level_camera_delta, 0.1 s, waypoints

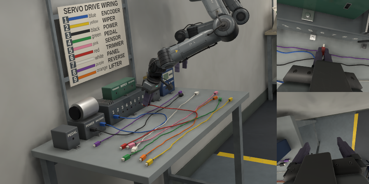R 213 504 2280, -9 100 4, 54 1 84, 94. L -20 536 1738, -35 91 25, 57 0 82, 11. Base. Camera 1411, -3 27 96, 99 11 0

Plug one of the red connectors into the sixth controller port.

R500500500500498500500 L487501502500500500489 B500500500
